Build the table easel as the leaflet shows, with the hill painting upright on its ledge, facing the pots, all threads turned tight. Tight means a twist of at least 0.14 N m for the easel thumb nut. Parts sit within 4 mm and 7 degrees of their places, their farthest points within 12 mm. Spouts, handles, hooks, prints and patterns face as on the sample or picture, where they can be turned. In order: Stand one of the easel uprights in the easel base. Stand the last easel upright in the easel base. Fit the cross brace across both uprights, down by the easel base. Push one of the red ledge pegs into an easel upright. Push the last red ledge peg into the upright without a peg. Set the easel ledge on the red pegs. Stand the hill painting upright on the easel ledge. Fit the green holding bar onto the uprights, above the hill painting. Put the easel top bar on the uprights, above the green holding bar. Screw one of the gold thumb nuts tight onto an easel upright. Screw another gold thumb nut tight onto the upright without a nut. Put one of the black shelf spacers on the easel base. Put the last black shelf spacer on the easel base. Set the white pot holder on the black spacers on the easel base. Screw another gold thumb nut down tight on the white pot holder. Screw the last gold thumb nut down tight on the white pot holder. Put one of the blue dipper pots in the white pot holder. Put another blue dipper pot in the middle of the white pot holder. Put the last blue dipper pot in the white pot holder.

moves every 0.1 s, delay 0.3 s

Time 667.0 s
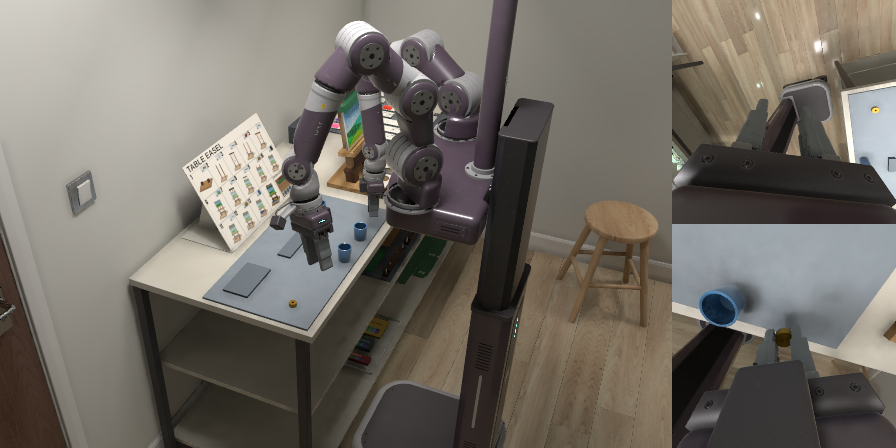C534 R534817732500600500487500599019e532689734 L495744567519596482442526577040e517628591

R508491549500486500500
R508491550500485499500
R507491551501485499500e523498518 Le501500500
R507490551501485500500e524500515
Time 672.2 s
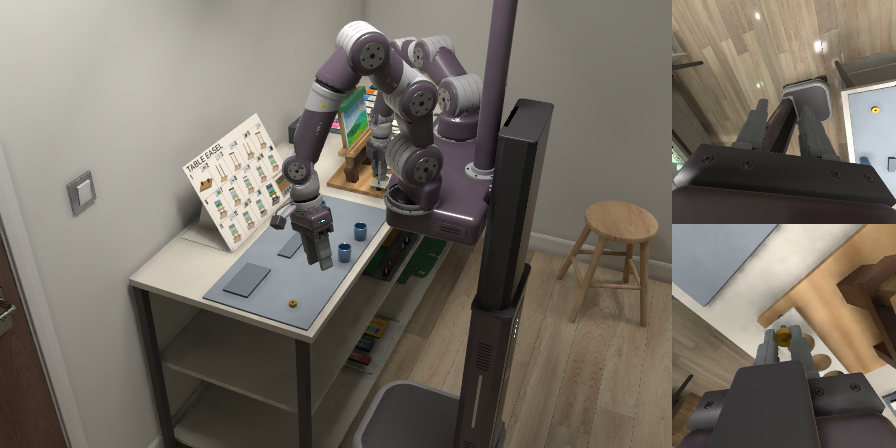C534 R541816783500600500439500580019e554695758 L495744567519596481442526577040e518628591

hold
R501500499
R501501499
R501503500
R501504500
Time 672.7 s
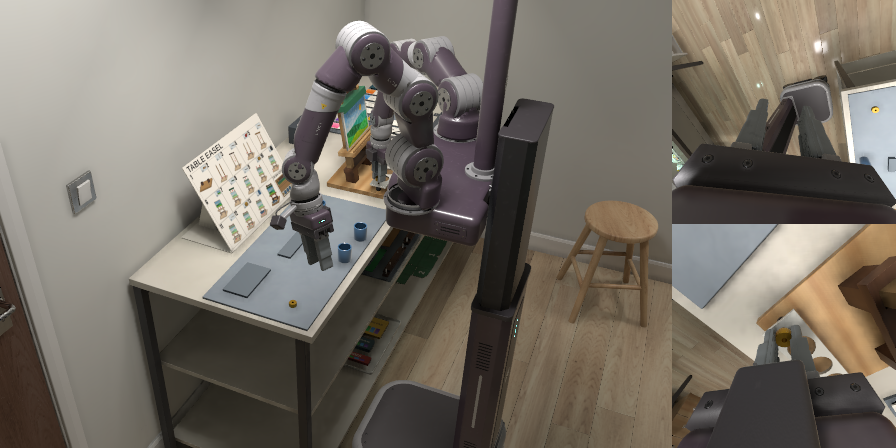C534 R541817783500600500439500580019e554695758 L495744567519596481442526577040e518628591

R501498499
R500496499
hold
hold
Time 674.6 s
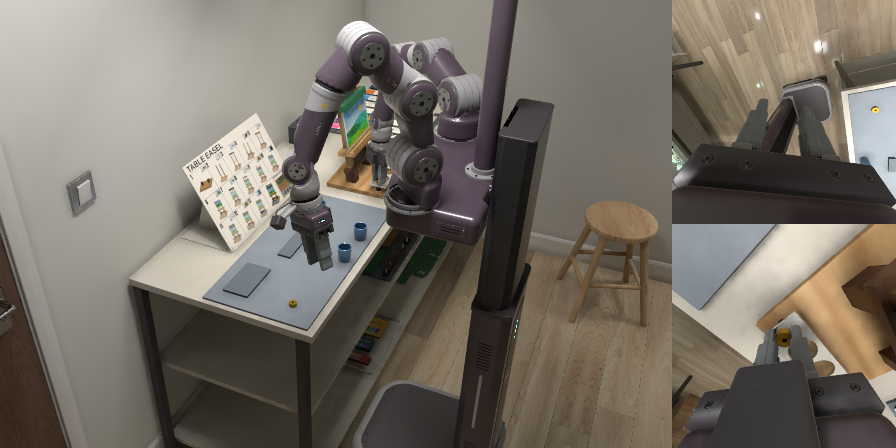C534 R541819783500600500439500580019e554698758 L495744567519596482442526577040e518628591

R500502500
hold
hold
R500501500
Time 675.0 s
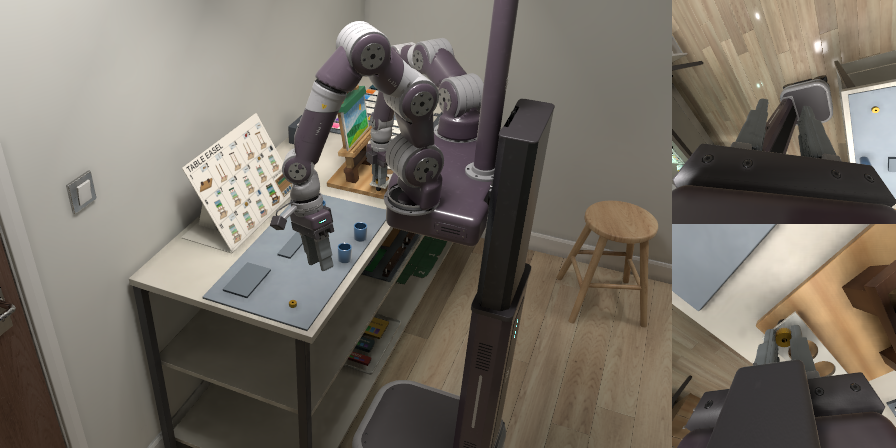C534 R541819783500600500439500580019e554698758 L495744567519596482442526577040e518628591

R501501500
hold
R500501499
hold
R499502499
R499502500
R499501500
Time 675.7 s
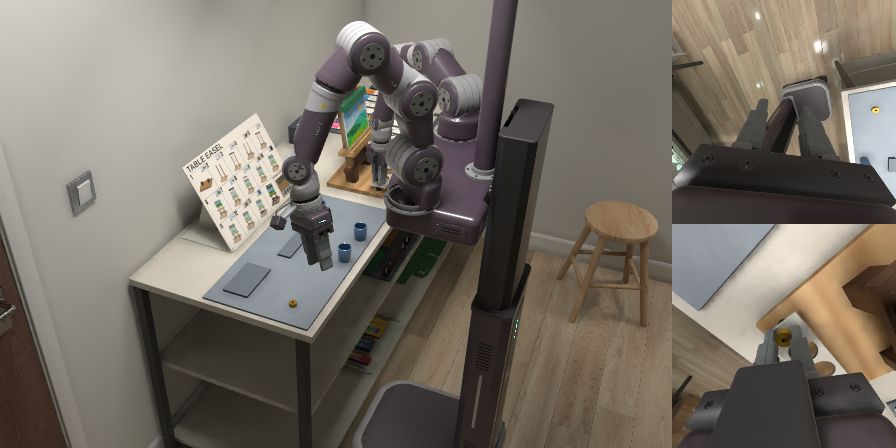C534 R541819783500600500439500580019e554698758 L495744567519596482442526577040e518628591

R499501501
hold
R500502502
R500501502
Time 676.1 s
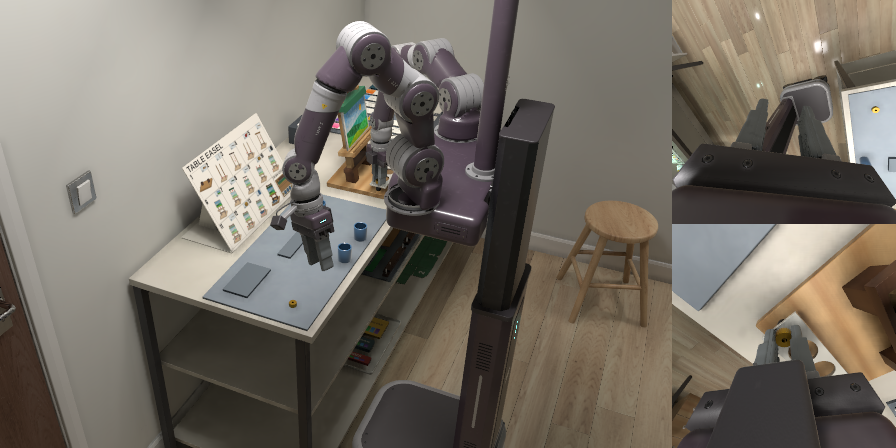C534 R541819783500600500439500580019e554698758 L495744567519596482442526577040e518628591

R501501502
R501501501
R502501501
hold
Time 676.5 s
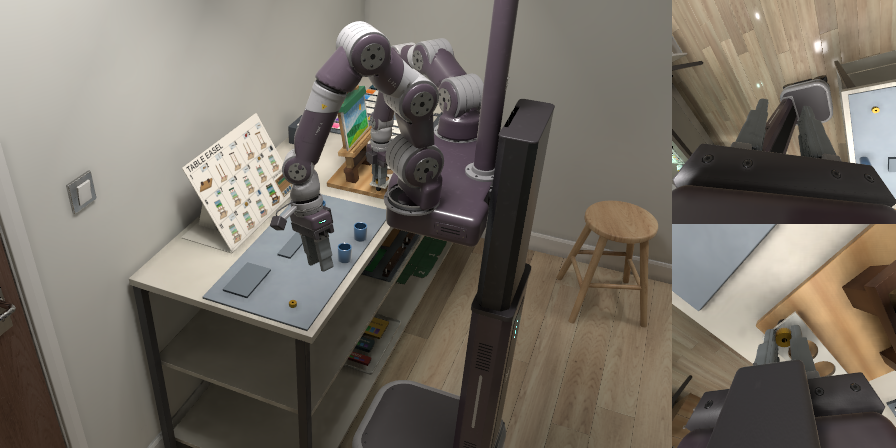C534 R541819783500600500439500580019e554698758 L495744567519596482442526577040e518628591

R503502500
R502501499
hold
R503502498
R502502497
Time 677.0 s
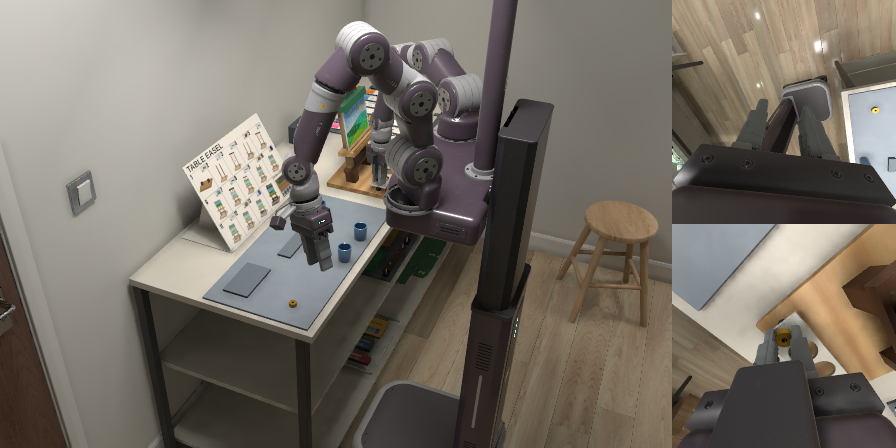C534 R541819783500600500439500580019e554698758 L495744567519596482442526577040e518628591

R501502497
hold
R500502497
R499502497
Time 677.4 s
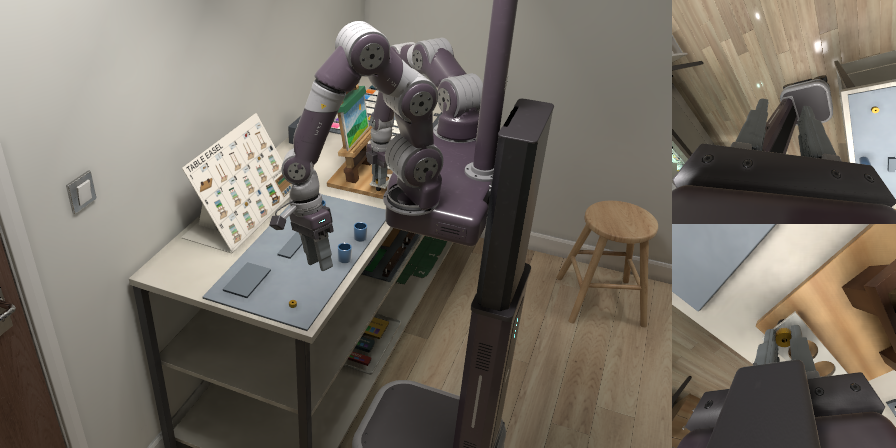C534 R541819783500600500439500580019e554698758 L495744567519596482442526577040e518628591

hold
R498501497
R498502498
R497502499
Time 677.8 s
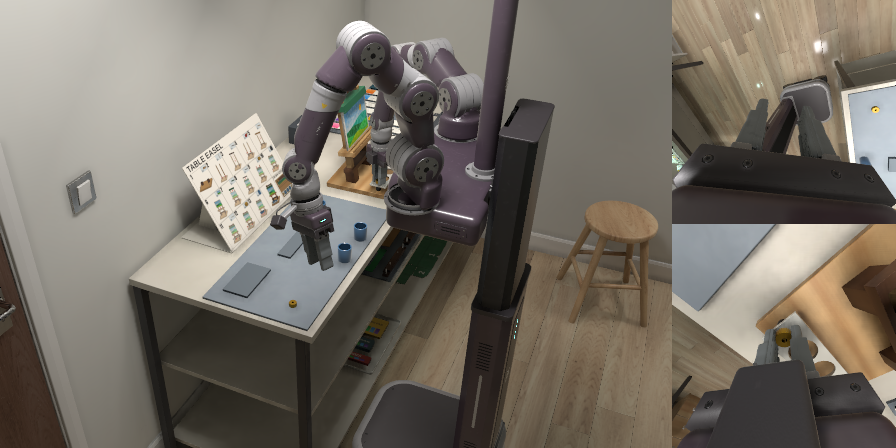C534 R541819783500600500439500580019e554698758 L495744567519596481442526577040e518628591

R498502500
R499501500
R501501500500501500500
R502501500
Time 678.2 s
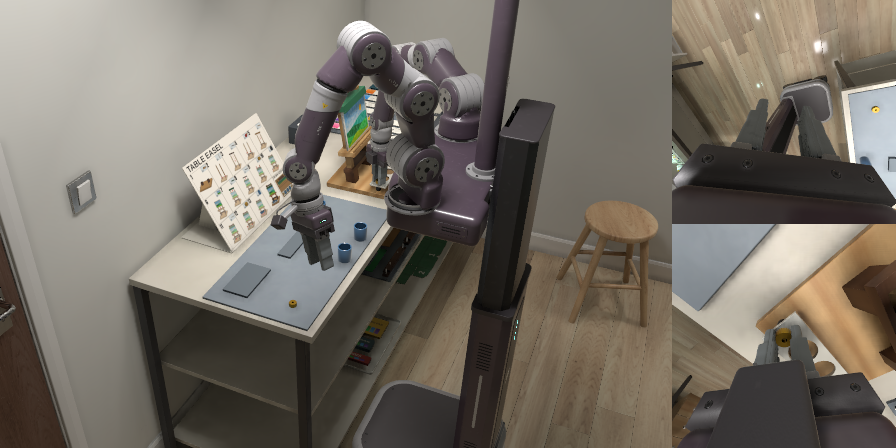C534 R541819783500600500439500580019e553698758 L496744567519596482442526577040e518628591

R502502500
R503502500
R503501499
R502501499500500500500
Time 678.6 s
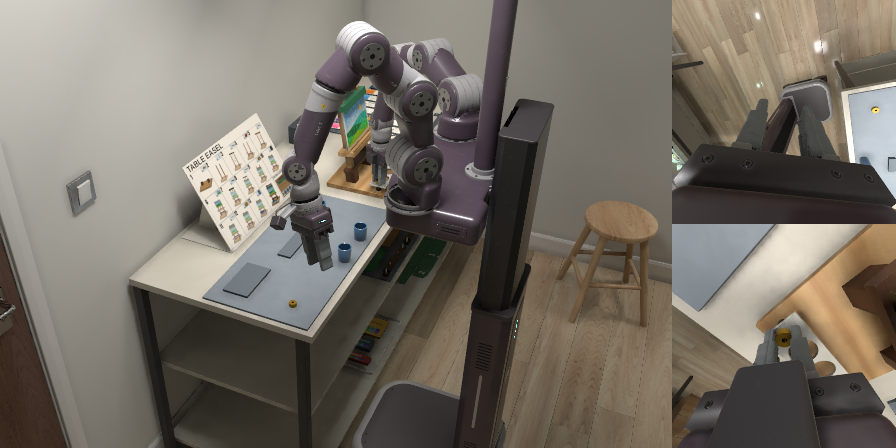C534 R541819783500600500440500580019e554698758 L495744567519596482442526577040e518628591

R503502499
R503502500
R504502501
R505502501
